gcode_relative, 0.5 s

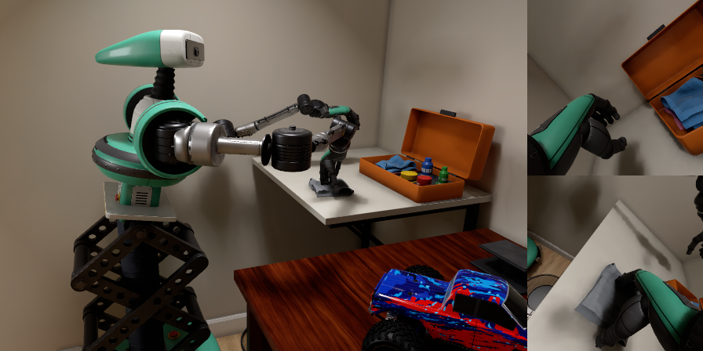R 583 -94 26, 6 -12 -99, 15 98 -11, 96, tips 15 -12 123, 21 104 125, 4 105 126, -12 107 121, -28 105 102. L 802 154 145, 54 0 -84, -84 1 -54, 35, tips 15 -22 124, 22 -72 125, 4 -72 125, -13 -72 122, -28 -74 109. Base. Camera -102 -1298 498, 33 89 -31, 94 -35 1

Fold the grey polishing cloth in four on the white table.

T1 G91 G1 X-1.1 Y-7.4 Z-0.6 A0.9 B-0.1 C0.1 S96.0
T1 M100 (middle) 0.0 0.9 0.6
T2 G91 G1 X0.0 Y0.0 Z0.0 A0.0 B0.0 C0.0 S34.5
